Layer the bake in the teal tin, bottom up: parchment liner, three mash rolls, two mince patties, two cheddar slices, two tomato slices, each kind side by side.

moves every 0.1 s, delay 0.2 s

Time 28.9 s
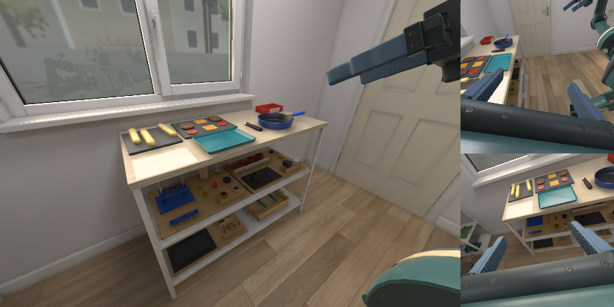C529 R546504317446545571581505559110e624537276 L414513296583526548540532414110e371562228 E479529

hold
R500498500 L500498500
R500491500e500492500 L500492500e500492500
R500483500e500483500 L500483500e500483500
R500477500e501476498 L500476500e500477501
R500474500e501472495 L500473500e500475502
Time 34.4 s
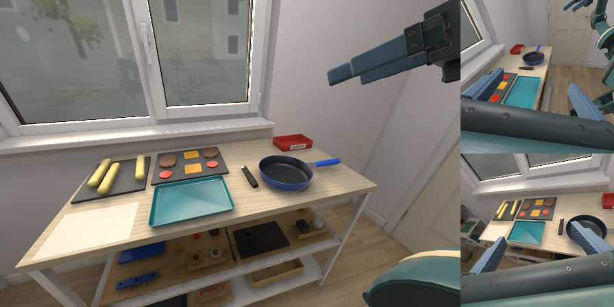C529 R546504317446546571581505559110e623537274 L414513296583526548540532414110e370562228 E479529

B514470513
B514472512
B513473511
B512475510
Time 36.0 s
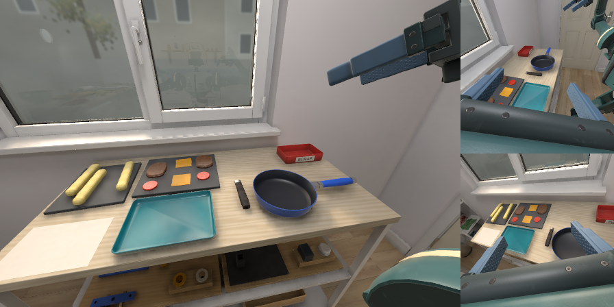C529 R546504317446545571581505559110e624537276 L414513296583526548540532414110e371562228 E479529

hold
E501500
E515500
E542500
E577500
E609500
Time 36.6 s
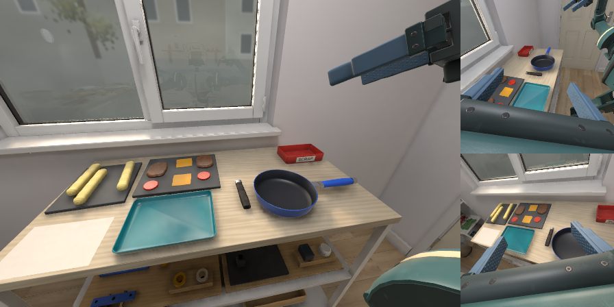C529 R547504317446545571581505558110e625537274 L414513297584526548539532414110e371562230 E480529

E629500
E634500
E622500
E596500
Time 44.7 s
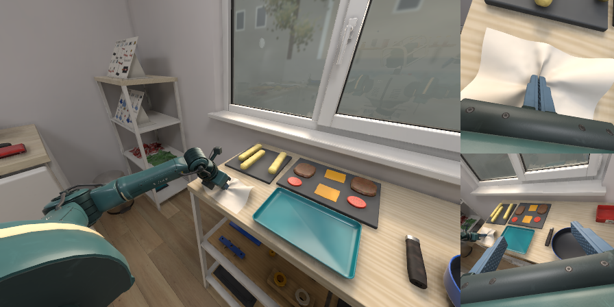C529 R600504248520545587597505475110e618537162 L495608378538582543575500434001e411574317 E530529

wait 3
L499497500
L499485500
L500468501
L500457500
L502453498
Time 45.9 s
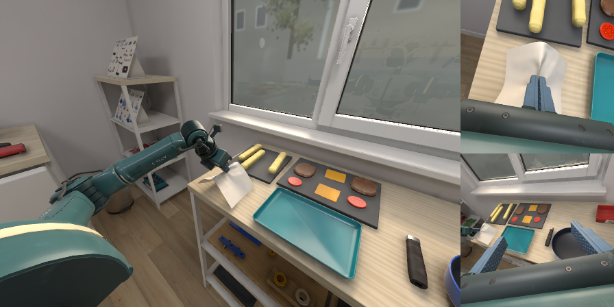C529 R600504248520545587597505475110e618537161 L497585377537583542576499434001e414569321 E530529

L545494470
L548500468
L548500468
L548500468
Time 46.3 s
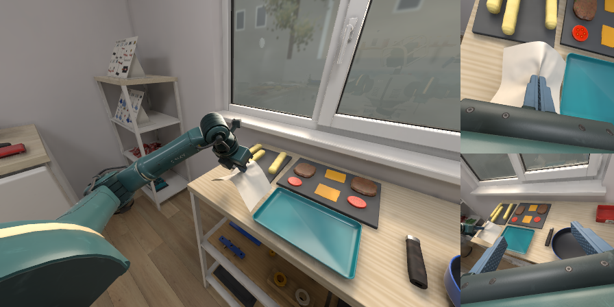C529 R600504248520545587597505475110e618537161 L514580365537583542576500435001e427569327 E530529

L547500469499499500500
L548500469
L547501469
L547501468e545490501
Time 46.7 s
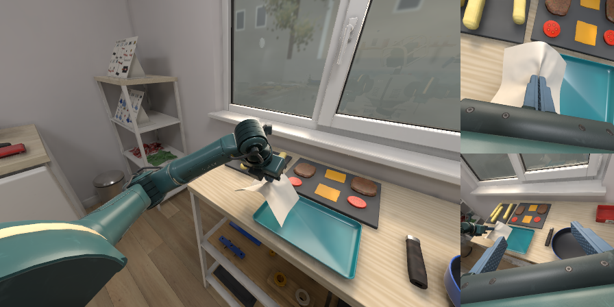C529 R600504248520545587597505475110e618537161 L534580352536583542576500435001e446571331 E530529

L544502470e542488499
L537506475e534490498
L528511480499500500500e523492498
L517514488e511495499
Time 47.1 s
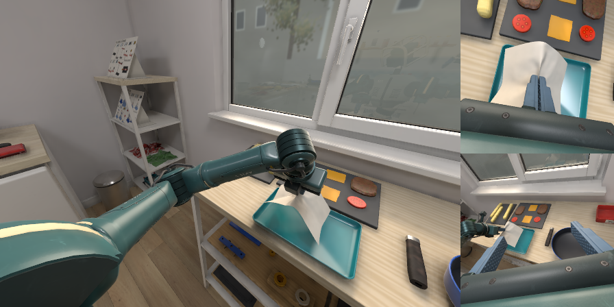C529 R600504248520545587597505475110e618537162 L553581340536583542576500435001e465569331 E530529

L508514495e504502498
L502510499
L500504500
hold
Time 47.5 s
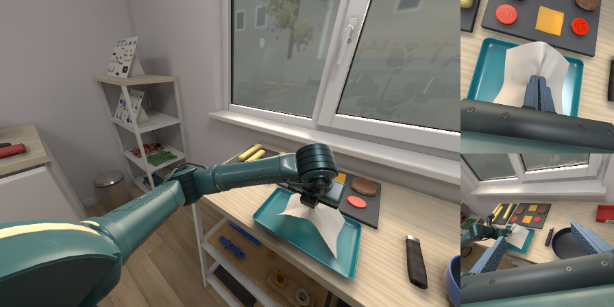C529 R600504248520545587597505475110e618537161 L559586335536584542577500436001e472567330 E530529

hold
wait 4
L496508500
L493517501501501500500
L494524501
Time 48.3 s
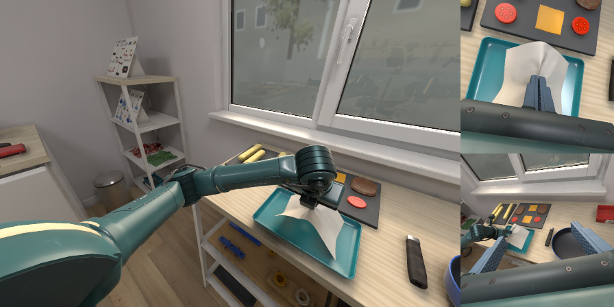C529 R600504248520545587597505475110e618537162 L559587335536583542576500436001e472568330 E530529

L498527500
L500527500
L500527500
L500522500
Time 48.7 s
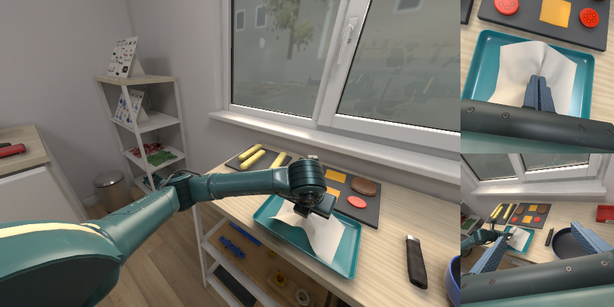C529 R600504248520545587597505475110e618537162 L557595336536583542576500435001e468572329 E530529

L500517500
L500509500
L500503500500500500523
hold
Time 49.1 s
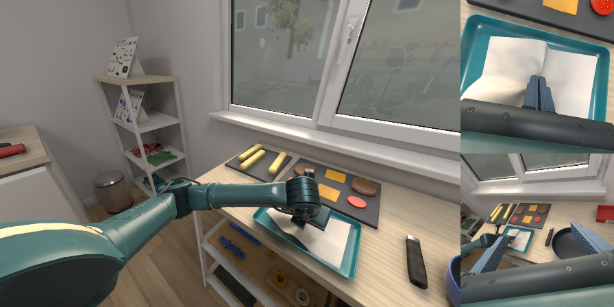C529 R600504248520545587597505475110e618537162 L557605336536583542576500435001e466576328 E530529

hold
hold
hold
hold
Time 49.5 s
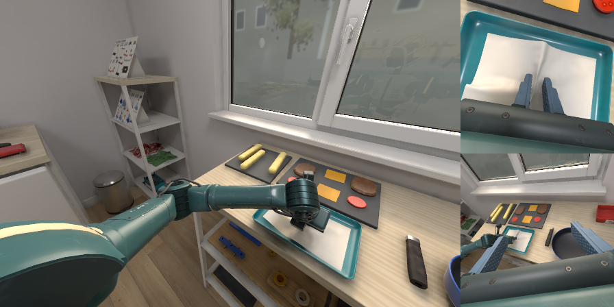C529 R600504248520545587597505475110e618537162 L557606336536583542576500435024e466577328 E530529

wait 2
L500485500
L500468500
L500454500
L500450500
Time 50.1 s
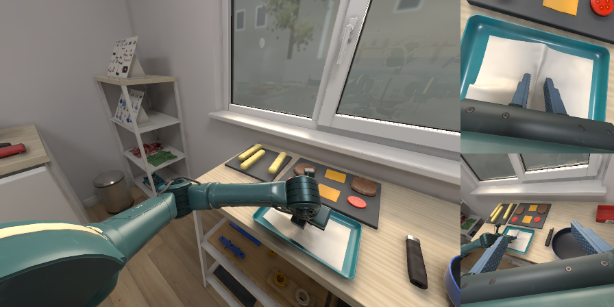C529 R600504248520545587597505475110e618537161 L557601336536583542576500435024e466576328 E530529

L500451500
L500457500
L500468501
L500478501
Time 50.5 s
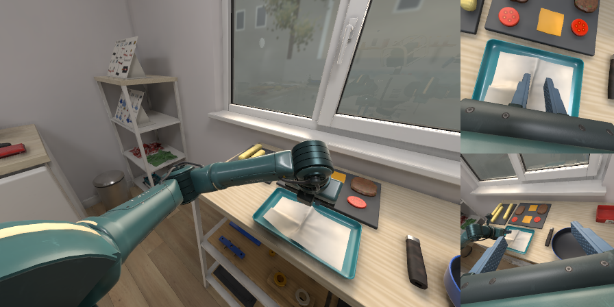C529 R600504248520545587597505475110e618537162 L557581336536583542576500435024e470567331 E530529

L500488500
hold
hold
hold
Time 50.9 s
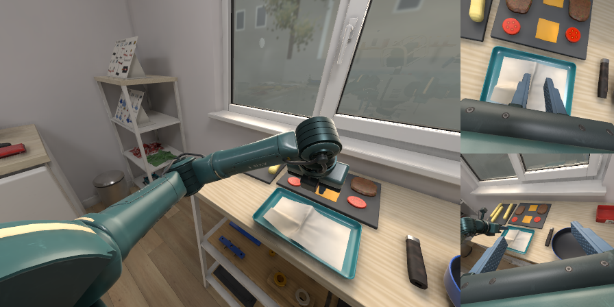C529 R600504248520545587597505475110e618537162 L557573336536583542576500435024e473561331 E530529

R500498500 L500498500
R500493500e500492500 L500493500e500493500
R500485500e501485501 L500485500e500484500
R500477500e500477500 L500477501e500477500
R500473500e497471496 L500473501e501474500
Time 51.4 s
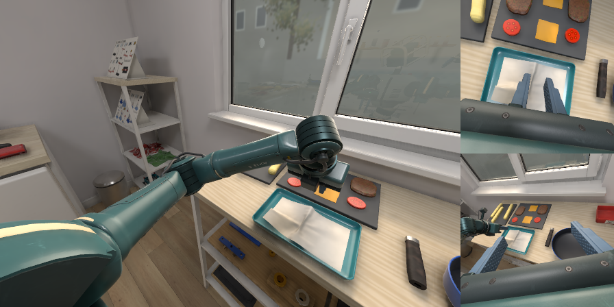C529 R600504248520545587597505475110e618537161 L557573336536583542576500435024e473562331 E530529

R500472500e496470495 L500472500e501474500
R500474500e499474498 L500474499e501475500
R500476500e500476500 L500476500e500476500
R500477500e501477501 L500477500e500477500
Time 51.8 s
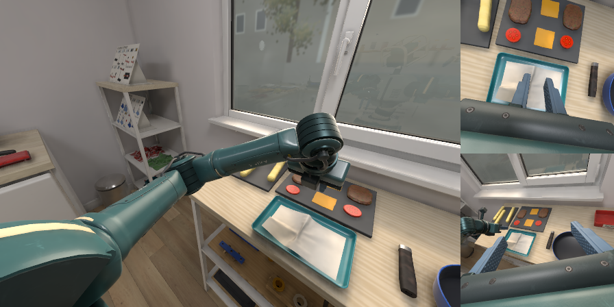C529 R601503248520546587597505475110e617536160 L557572336536583542576500435024e473561332 E530529

R499477500e501478501 L500477500e500477500
R500480500e503481504 L500480500e499479500
R500487500e505489506 L500487500e498484500
R500495500e504497505
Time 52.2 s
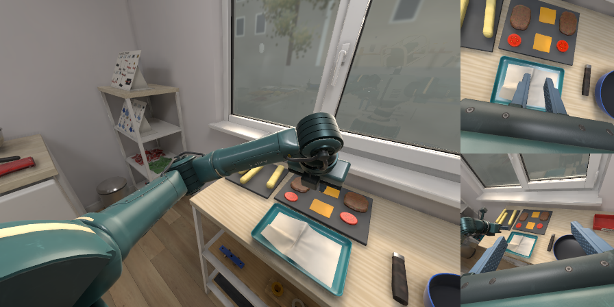C529 R600503248520545587597505475110e617536160 L557572336536583542576500435024e473561332 E530529

hold
hold
hold
hold
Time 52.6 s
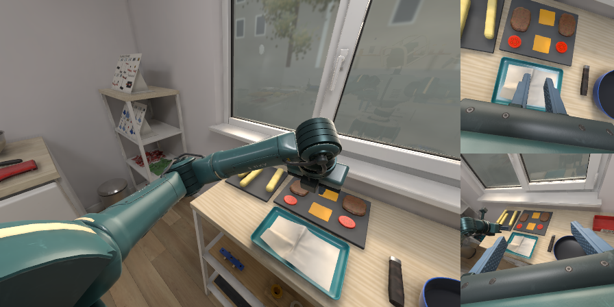C529 R600505248520545587597505475110e619537162 L557574336536583542576500435024e473561331 E530529

B501501498
B505505491
B511512479
B518520466
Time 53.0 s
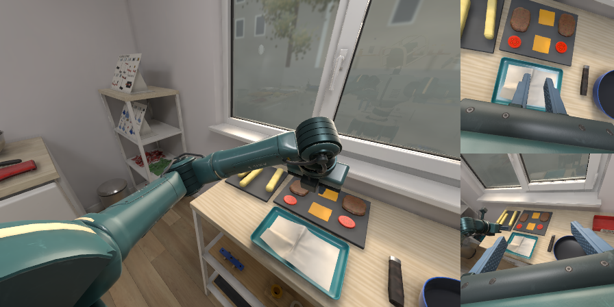C529 R600504248520545587597505475110e619537162 L557574336536583542576500435024e472561331 E530529

B525526455
B529530448
B531532443
B530531444
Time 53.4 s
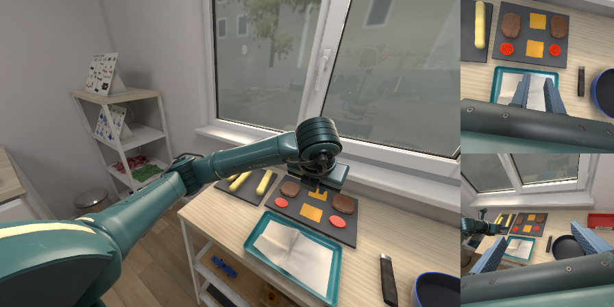C529 R600504248520545587597505475110e620537162 L557573336536583542576500435024e471561329 E530529

B528529448
B524525456
B518519466
B511512479
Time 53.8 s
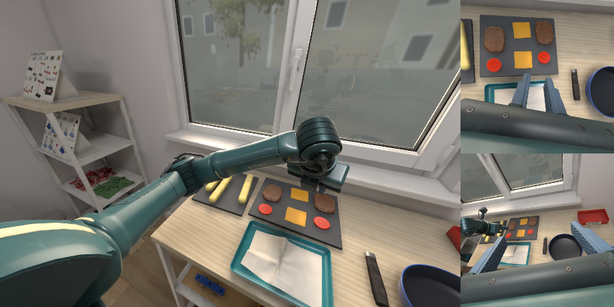C529 R600504248520545587597505475110e620537162 L557574336536583542576500435024e472561329 E530529

hold
hold
hold
hold
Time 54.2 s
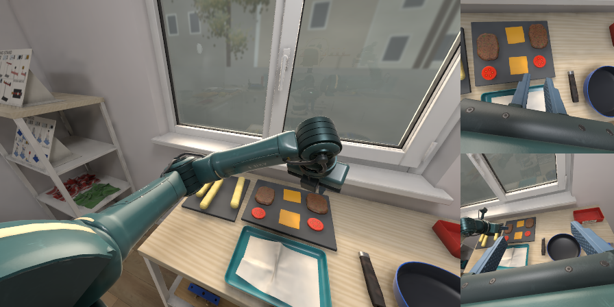C529 R600504248520545587597505475110e618537161 L557574336536583542576500435024e473561331 E530529

hold
hold
hold
E500504
E502524
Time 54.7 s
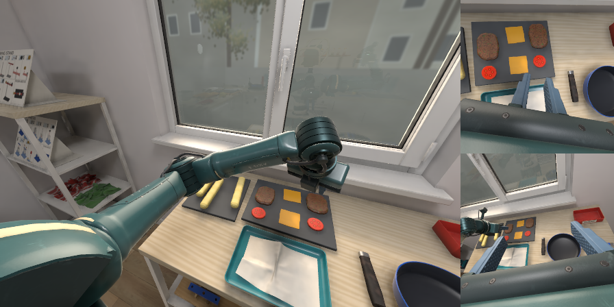C529 R600504248520545587597505475110e618537162 L557573336536583542576500435024e473561331 E530529

E504553
E506579
E507587
E506570
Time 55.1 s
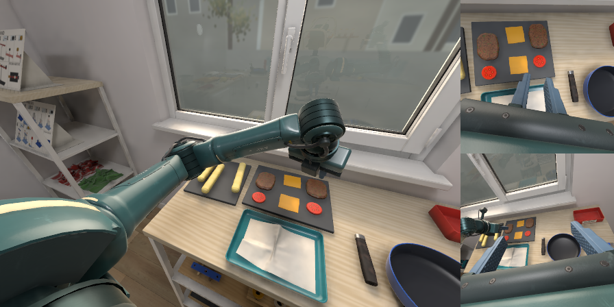C535 R601501248520545587597505475110e618534161 L558571336536583542575500434024e474558333 E530535

hold
hold
hold
hold
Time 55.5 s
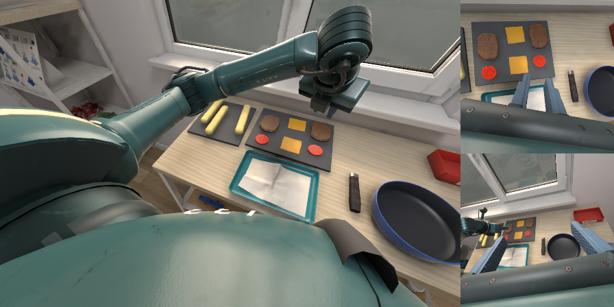C551 R601495249522545586596505472110e616528162 L561564338537583541574500432024e476552337 E531551

hold
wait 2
L492506511500498500523
L484513523500495500500
L477520533500493500500
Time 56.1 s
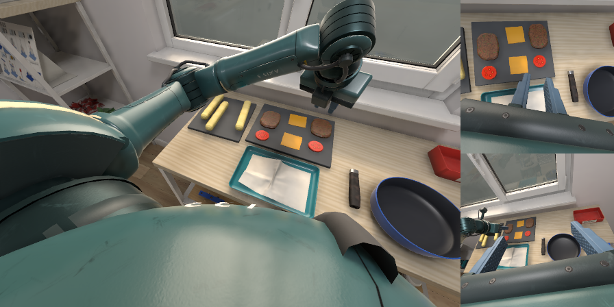C552 R601495249523545586596505472110e616528162 L561564338538583541574500432024e476552337 E531552

L473523537501492499500
L471524540501491499500
L471523540501491500500
L472523541501491500500
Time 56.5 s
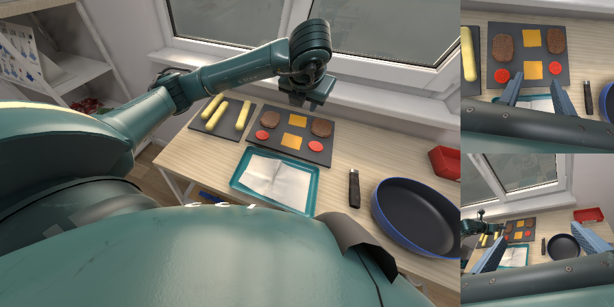C552 R601495249523545586596505472110e616528162 L551573352534583545580500440047e466555338 E531552

L471524541501491500500
L471524541501491499500
L471524540500491499500
L471524540500491500500
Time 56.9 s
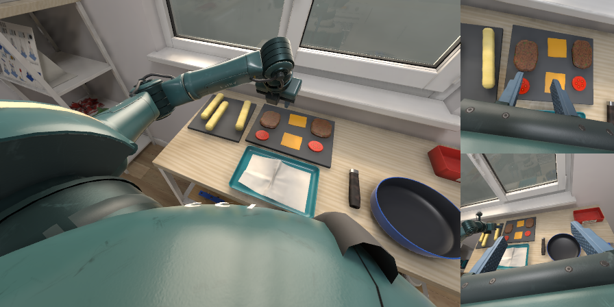C552 R601495249523545586596505472110e616528162 L538583369527582550587501451047e453559338 E531552

L471523540501491500500
L472524539501492500500
L473525538501492499500
L476527533501493499500
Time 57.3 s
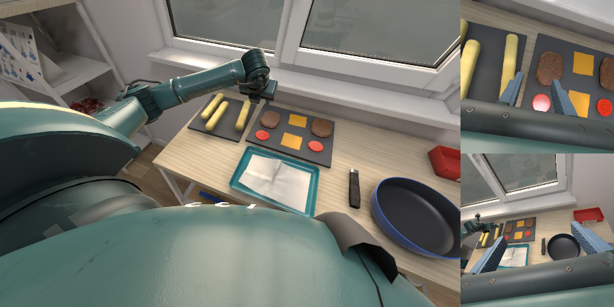C552 R601495249523545586596505472110e616528162 L526592386521582554593500463047e445562337 E531552

L481526526501494500500
L489523516
L495517507500498500500
L499510502
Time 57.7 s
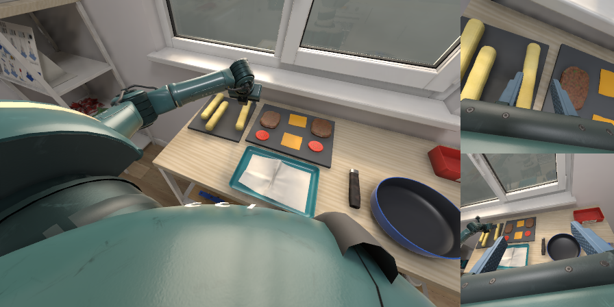C552 R601495249523545586596505472110e616528162 L517603399516581556596500472047e441564335 E531552

hold
hold
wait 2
L497510499
L495520499
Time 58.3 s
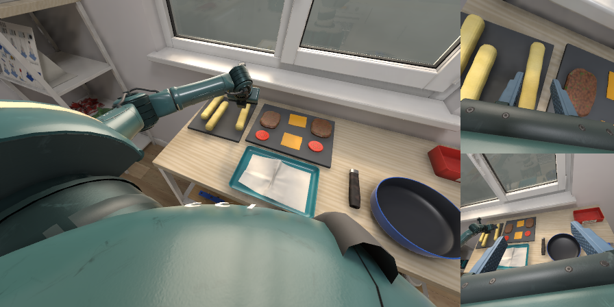C552 R601495249523545586596505472110e616528162 L516607400516581556596500473047e441566334 E531552

L494526499
L496524499
L498521499
L500517500
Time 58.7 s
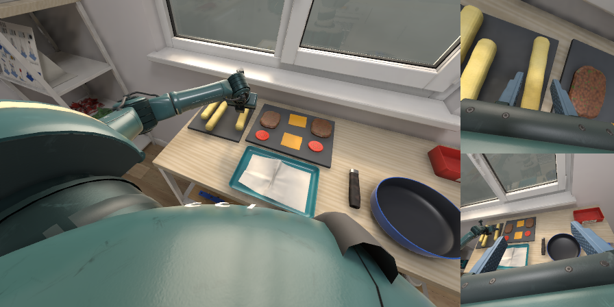C552 R601495249523545586596505472110e616528162 L515613400516581556596500473047e440568333 E531552

L501510500
hold
hold
L499500500501500500478
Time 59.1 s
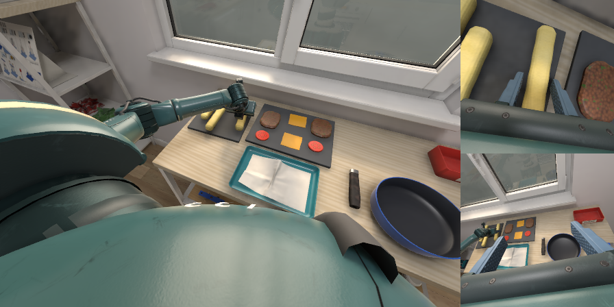C552 R601495249523545586596505472110e616528162 L514620399516581556596500473047e440570332 E531552

hold
hold
hold
hold
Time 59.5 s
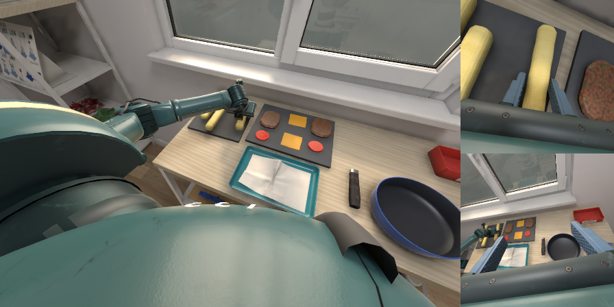C552 R601495249523545586596505472110e616528162 L514621399516581557596500473036e440571332 E531552

L500500500499500500497
hold
hold
hold
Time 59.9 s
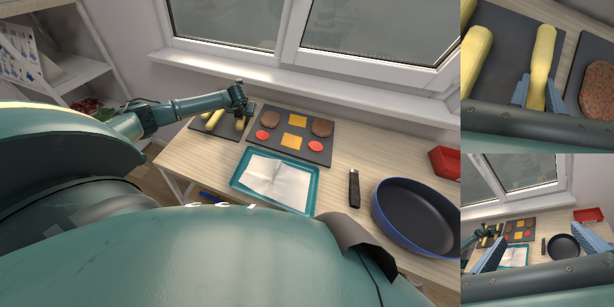C552 R601495249523545586596505472110e616528162 L514620399516581556596500473026e440571332 E531552

L500492500
L500483500
L500470501
L500462500
L501455499501501500500
